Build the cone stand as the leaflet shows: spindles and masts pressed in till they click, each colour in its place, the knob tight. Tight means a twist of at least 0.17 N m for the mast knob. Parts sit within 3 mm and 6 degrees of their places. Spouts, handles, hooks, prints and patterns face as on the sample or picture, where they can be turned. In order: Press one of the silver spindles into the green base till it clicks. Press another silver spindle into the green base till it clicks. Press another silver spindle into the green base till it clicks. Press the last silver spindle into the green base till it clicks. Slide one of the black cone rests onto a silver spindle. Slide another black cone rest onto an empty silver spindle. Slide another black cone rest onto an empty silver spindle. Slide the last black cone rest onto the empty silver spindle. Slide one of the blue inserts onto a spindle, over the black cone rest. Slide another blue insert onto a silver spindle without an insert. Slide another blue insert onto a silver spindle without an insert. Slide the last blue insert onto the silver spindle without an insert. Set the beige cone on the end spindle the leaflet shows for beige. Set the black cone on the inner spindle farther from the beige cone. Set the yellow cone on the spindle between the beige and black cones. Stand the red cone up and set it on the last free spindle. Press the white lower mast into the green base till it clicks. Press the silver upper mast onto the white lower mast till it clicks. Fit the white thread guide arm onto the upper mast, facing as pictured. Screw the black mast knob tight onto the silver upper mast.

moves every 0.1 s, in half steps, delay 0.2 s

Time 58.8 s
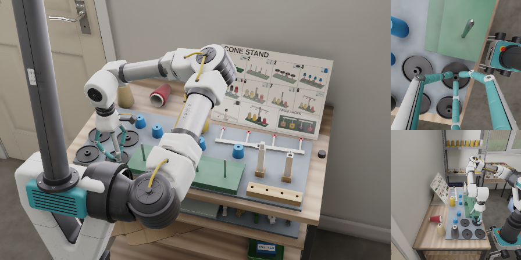C542 R424768514500600500443500418017t500485699i513507700m487507700e505667493

R497484500m514492495
R499466499
R500438497
R504414496m513491495
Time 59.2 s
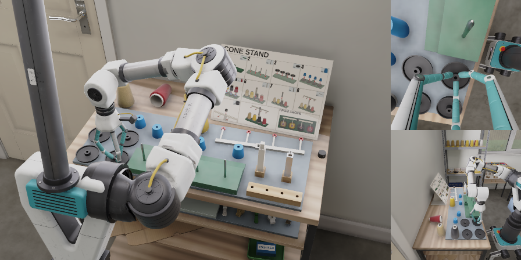C542 R424767515500600500443500418015t500486699i512507699m489507699e506666493

R518396493
R535388487
R557388483e559448443
R572394479e571454435
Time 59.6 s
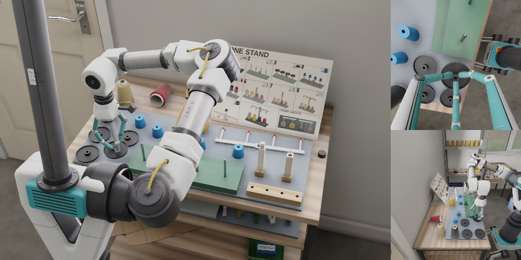C542 R426752514500600500443500418015t500486699i512507699m488507699e510659488

R583402476
R589418476
R582460477
R566506482
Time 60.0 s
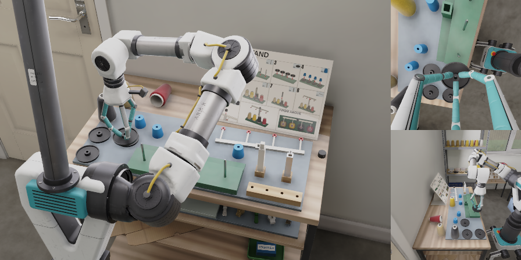C542 R439736511499600501443500418015t500486699i512507699m488507699e521652477

R540536486
R518544493
R504530496
Rt500510497i487491495m513490495
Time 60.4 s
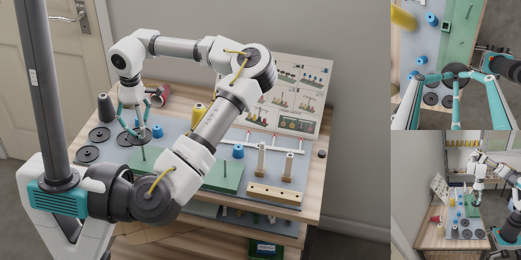C542 R448739508499600500443500418015t500486699i512507699m488507699e529655473

R497504500
hold
hold
hold
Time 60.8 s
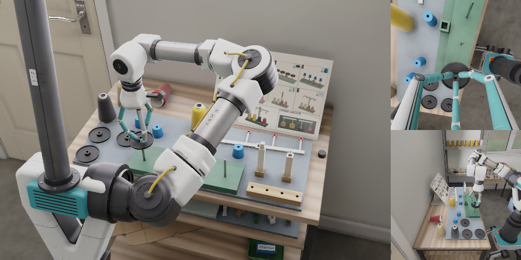C542 R448741508500600500443500418015t500486699i512507699m488506699e529656473

R497510497
R497526497500500503500
R497546497
R499564499
R499580499
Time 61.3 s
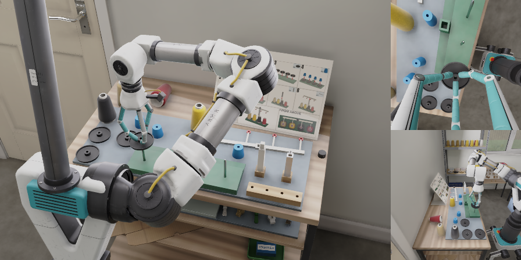C542 R448743508499600500443500418015t500486699i512507699m488506699e529658474

R499590499e500542520
R499580499e501534516
R499562499
R499536499i488490495m513491494
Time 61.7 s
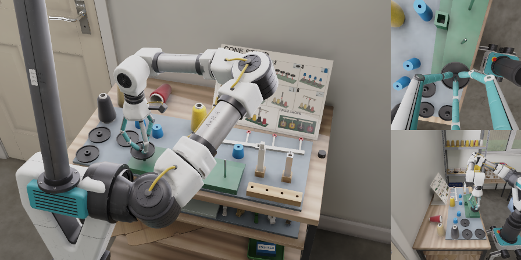C542 R448756508498600500443499418015t500486699i512507699m488506699e529664477

hold
hold
hold
Rt500508498i490493496m509493496
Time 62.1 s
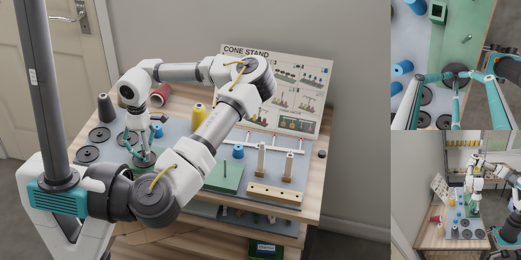C542 R448763508498600500443499418015t500486699i512506699m488506699e529666478

R499500499t500503499i497498499m503498499
R499498499t500499500i501500500m499500500
R497492500t500499500i501501500m499501500
R497478500t500498500i501501500m499501500
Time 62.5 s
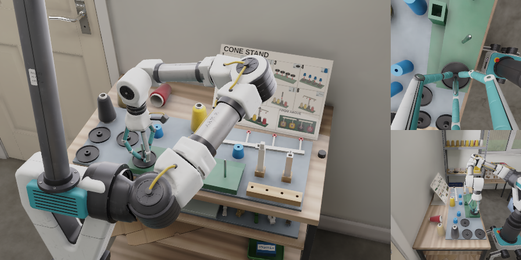C542 R448763508498600500443499418016t500485699i513507699m488507699e529666478

R496462499t500498500i502501500m498501500
R497434497t500494500i505503500m495503500
R496410499t500491500i508505500m491505500
R487390501i507504500
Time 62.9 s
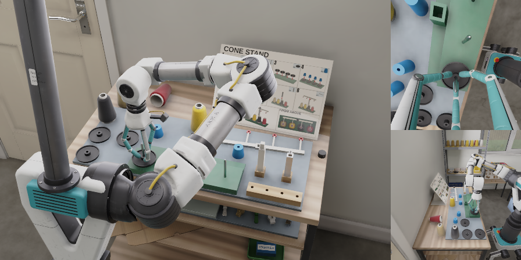C542 R448759508498600500443499418021t500482699i515508700m486508700e530664477

R473386504
R439420513e452458517
R407464523
R383508530500500497500
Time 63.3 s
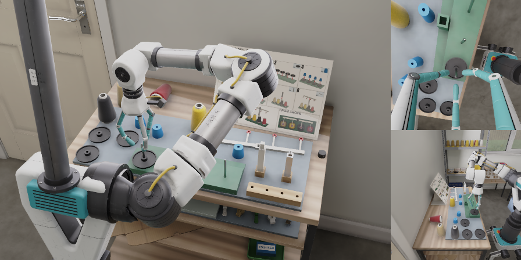C542 R446743509498600500443499418039t500474699i522513700m477513700e527657475

R377536532
R376550531
R378556531
R378558531
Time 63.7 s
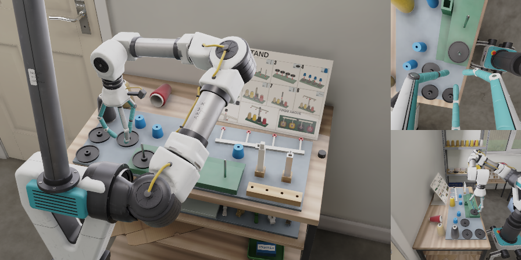C542 R429744514500600500443500418040t500474699i522513700m477513700e509656487

R383560530
R388560527
R400560524501500499500e402536535
R425554518
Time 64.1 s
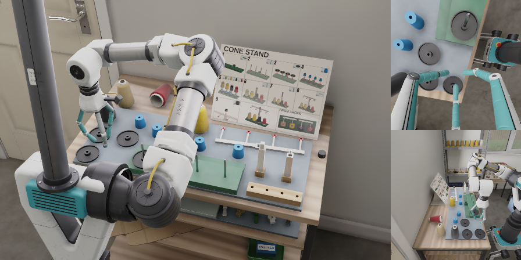C542 R410753519500600500443500418040t500474699i522513700m477513700e491662496

R450546510
R475530506501500501500
hold
hold
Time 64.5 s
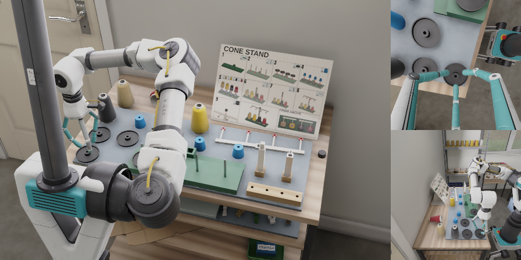C542 R398762522501600500443500418040t500474699i522513700m477513700e480666499

hold
hold
R497510497t500502500i497499500m503498500
R497520497t500504500i496497500m505497500
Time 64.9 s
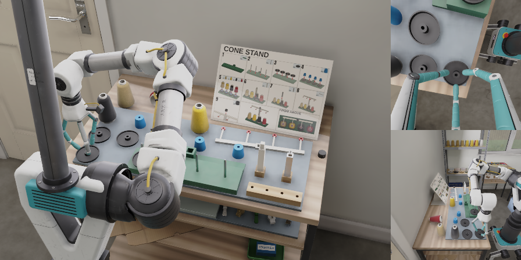C542 R398763522500600500443500418040t500474699i522513700m477513700e480666499

R497528497t500504500i496497500
R497528497t500504500i496497500m504497500
R497520497t500504500i495498500m504497500
Rt500504500i495498500m505497500
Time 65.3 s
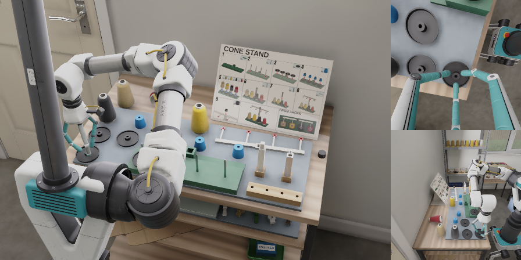C542 R398767522500600500443500418029t500478699i518510700m482510700e480668500

Rt500504500i495498500m505498500
Rt500504500i496497500m505498500
Rt500504500i496497500m505498500
Rt500501500i497498499m503499499
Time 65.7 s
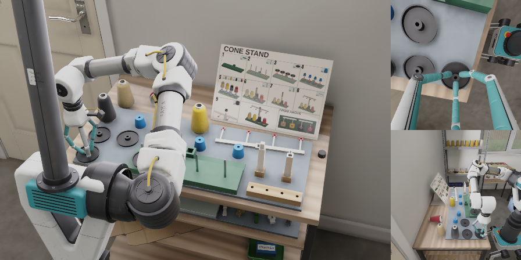C542 R398769522500600500443500418017t500484700i513507700m488507700e480669500

Rt500505498i492496497m508496497
R499496499t500509496i487493494m513493494
R499482499t500511496i486492494m514492494
R501464499t500510497m514492494
R517436494t500509497
R535416487
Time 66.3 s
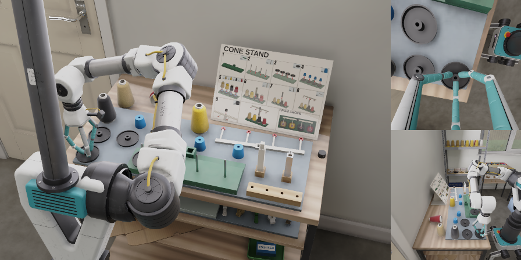C542 R398767522500600500443500418015t500485698i512507699m488507699e480668500

R565410480
R591414472
R610428466
R622436463
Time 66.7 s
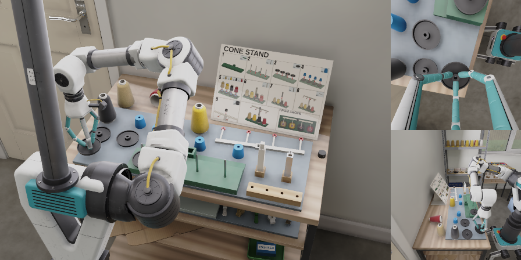C542 R404755520500600500443500418015t500485698i512507699m488507699e490661496

R624444463e622470438
R626448462
R626450462i486493494
R626450462
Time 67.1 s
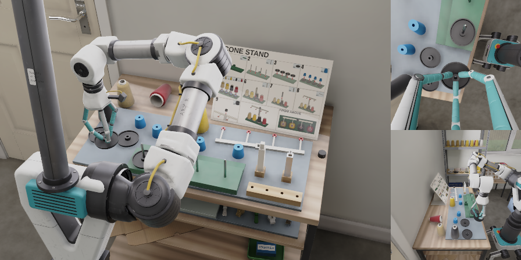C542 R424745515499600501443500418015t500485698i512507699m488507699e510655486

R626448462
R626450462
R627454460
R626466462e599516401
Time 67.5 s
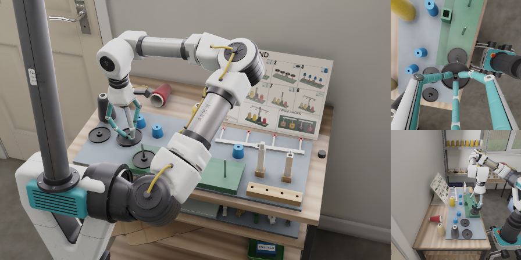C542 R444737509499600501443500418015t500485698i512507699m488506699e528654473

R613496466e586524411
R593526472
R558546482
R528550492
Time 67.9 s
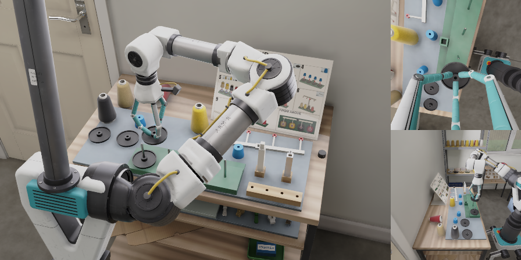C542 R464733503499600501443500418015t500485698i512507699m488506699e543657458

R507534496
hold
hold
Rt500509498i486494495
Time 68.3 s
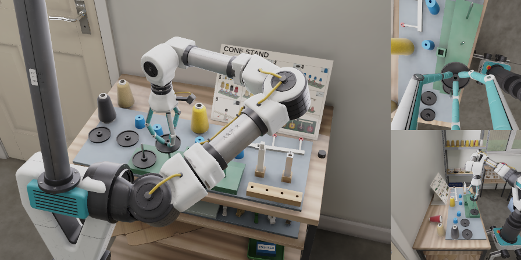C542 R470741502500600500443500418015t500485698i512507699m488506699e546661456

hold
hold
R499510499499500501500
R499526499
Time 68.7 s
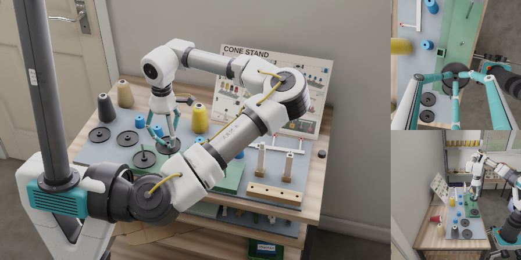C542 R470741502500600500443500418015t500485699i511507699m488506699e546661456

R501546499497500503500
R499564499
R499580499m515493494
R499590499e506540514
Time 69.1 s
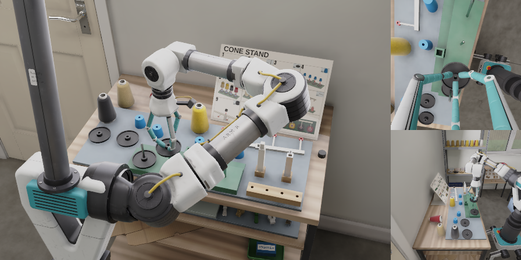C542 R470746502499600499443499418015t500485699i511507699m488506699e547664457

R497580500e504534513
R497562500e501524510
R496536499e503518506
hold
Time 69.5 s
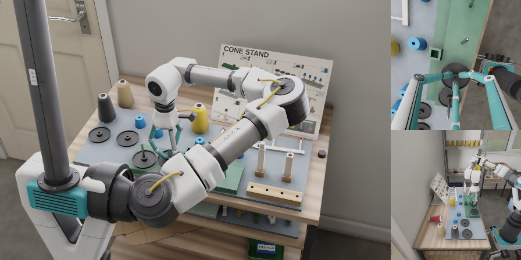C542 R470759502499600498443498418015t500485699i511507699m488506699e547669460

hold
R499498499i487492495m515494494
hold
hold
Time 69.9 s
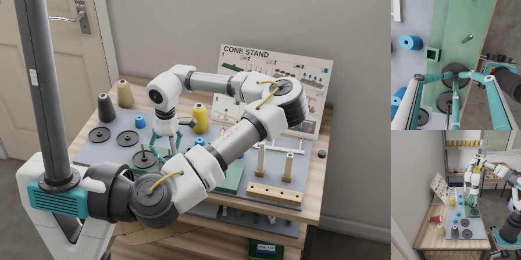C542 R470763502499600499443498418015t500485699i511507699m488506699e547670461

Rt500504499i493496498m508496498
Rt500501500i499501500m500499500
Rt500499500i500501500m499500500
R497492500t500498500i501501500m498500500
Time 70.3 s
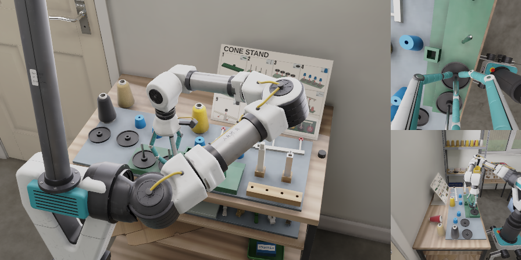C542 R470763501499600499443498418016t500485699i512507700m488507700e547670461

R497476500t500498500i501501500m498501500
R497456500t500497500i502501500m498501500
R499424499t500492500i508504500m492505500
R496396499t500492500i509504499m492505499
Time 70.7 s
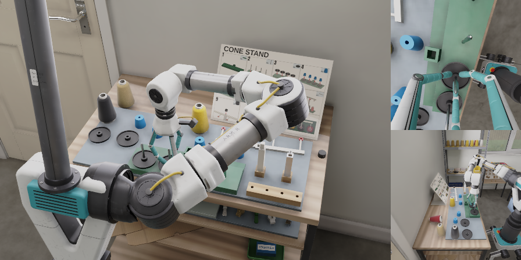C542 R470761502499600499443498418021t500482699i514509700m486508700e547669460

R487374504e492446480
R473370513i503502500
R442400535m499501500
R409442557
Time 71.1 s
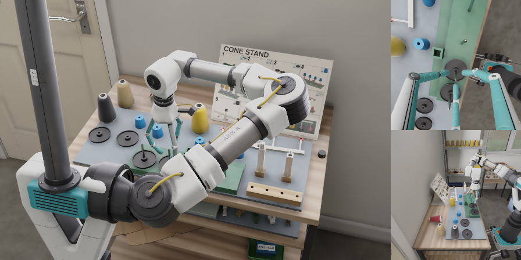C542 R469745502499600499443498418039t500474699i522513699m478513699e545662457

R387484573501500499500
R377510581501500499500
R375524579e391496597
R374530578
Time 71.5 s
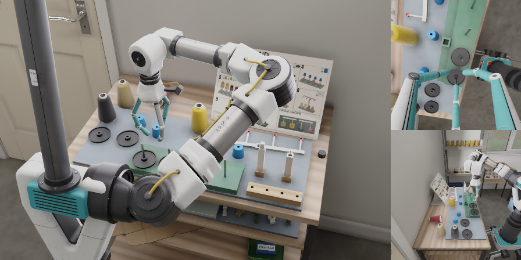C542 R456736511499600499443498418040t500474699i523513700m477513699e532657471

R375532579
R375532579503500500500
R375532579
R375534579
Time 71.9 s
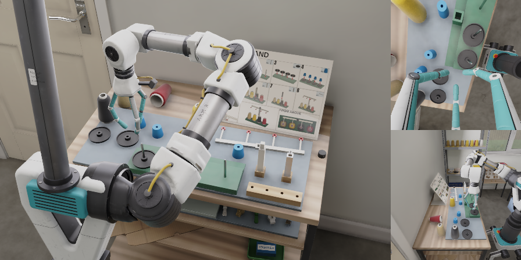C542 R437741524500600499443499418040t500474699i523513700m477513699e513657486

R377540578
R383548575503500500500
R398566565
R418580551
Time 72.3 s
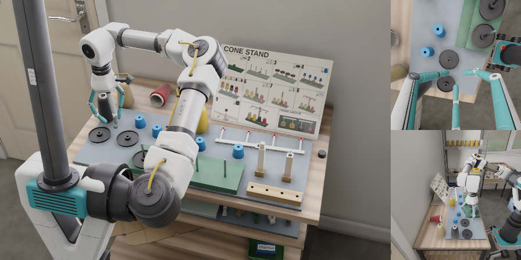C542 R417747537500600499443499418040t500474699i523513700m477513699e492663496

R448580532
R473568516
R490542504
hold
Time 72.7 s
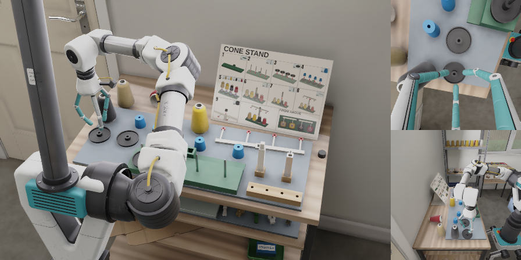C542 R405759545500600499443499418040t500474699i523513700m477513699e480672501

hold
hold
hold
hold
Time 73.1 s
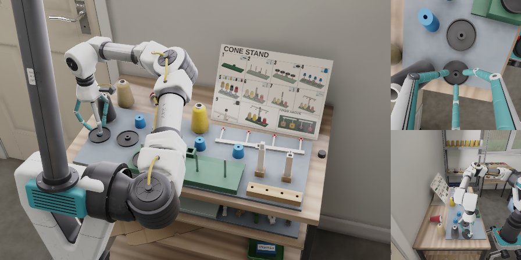C542 R404763546500600500443500418040t500474699i523513700m477513699e480673501

hold
R499508499t500504500i496497500m503498500
R499520499
R497528497t500504500i496497500m503498500
R496530499t500504500i495498500m503498500
R496520499t500504500i495498500m503498500
